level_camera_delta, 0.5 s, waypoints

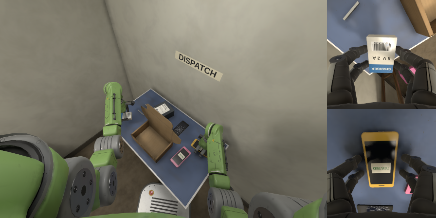R 258 843 285, 0 100 0, -66 0 -75, 80, tips 18 -48 147, 18 48 147, -18 48 147, -18 -48 147. L -267 737 474, 0 100 0, 11 0 -99, 50, tips 18 33 146, 18 -33 146, -18 -33 147, -18 33 146. Base. Camera 1623, 0 81 58, 100 0 0

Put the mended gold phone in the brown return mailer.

R500502500501501500491t500505500i500495500m500496500r500504500 L499500499500500500485t500490498i500516496m500517497r500485496 B500500500
